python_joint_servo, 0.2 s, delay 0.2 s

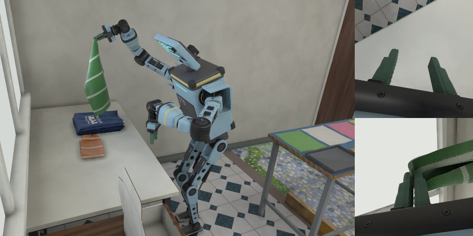R joints 132 54 -57 83 57 -88 -72, 589 -450 1446, 89 -19 -42, -45 -11 -89, 4. L joints 98 51 -77 121 85 -96 29, 411 217 980, 0 -1 -100, 64 77 0, 50. Torso joints 459. Base. Camera 942 1575 1769, -41 -82 -40, -90 42 6
right.servo_j([2.300, 0.944, -0.996, 1.457, 0.997, -1.543, -1.257])
right.gripper.move(0.004)
left.servo_j([1.710, 0.892, -1.350, 2.116, 1.487, -1.680, 0.513])
left.gripper.move(0.050)
torso.move(0.459)
base.move(0.000, 0.000, 0.000)

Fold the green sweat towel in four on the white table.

right.servo_j([2.298, 0.945, -0.996, 1.456, 0.996, -1.539, -1.260])
right.gripper.move(0.000)
left.servo_j([1.710, 0.889, -1.351, 2.113, 1.487, -1.681, 0.513])
base.move(-0.031, 0.048, -0.001)
